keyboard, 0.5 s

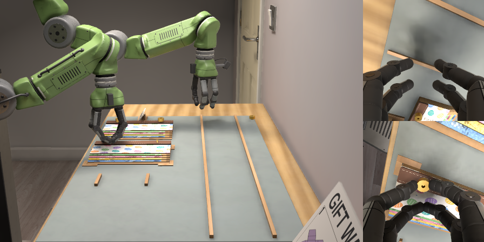R -209 440 1249, 3 100 -9, 93 0 37, 13, tips 18 -15 147, 18 15 146, -18 5 143, -18 -6 143. L 72 405 1496, 0 100 0, 33 0 -95, 30, tips 18 23 147, 18 -23 147, -18 -23 147, -18 23 146. Base. Camera 1289, 0 30 95, 100 1 0

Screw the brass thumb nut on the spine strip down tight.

R> a5 e15 x13 index -1 0 0
